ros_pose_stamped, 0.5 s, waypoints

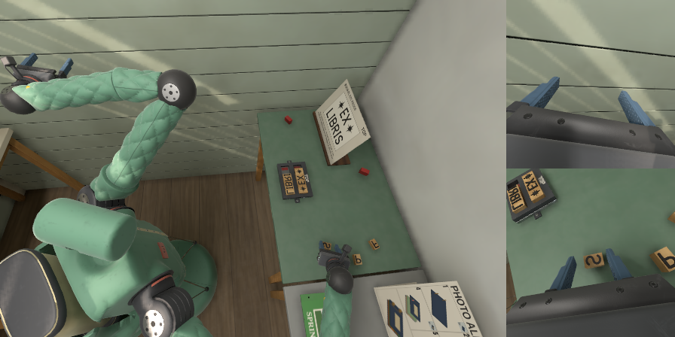R 683 -452 920, 55 41 -73, 60 -80 0, 56. L 241 669 1345, 67 74 -7, 73 -67 -10, 110. Base. Camera 298 -349 1947, 32 33 -89, 76 -65 4
right_pose: {position: {x: 0.6833, y: -0.4525, z: 0.9203}, orientation: {x: -0.883, y: -0.292, z: -0.349, w: 0.115}}
right_gripper: {position: 0.0559}
left_pose: {position: {x: 0.2408, y: 0.6694, z: 1.3452}, orientation: {x: -0.684, y: -0.260, z: -0.608, w: 0.308}}
left_gripper: {position: 0.1100}
base: {forward: 0.0000, left: 0.0000, turn_left: 0.000}

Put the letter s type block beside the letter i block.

right_pose: {position: {x: 0.6903, y: -0.4484, z: 0.8894}, orientation: {x: -0.883, y: -0.292, z: -0.349, w: 0.114}}
left_pose: {position: {x: 0.2406, y: 0.6693, z: 1.3453}, orientation: {x: -0.683, y: -0.261, z: -0.608, w: 0.308}}
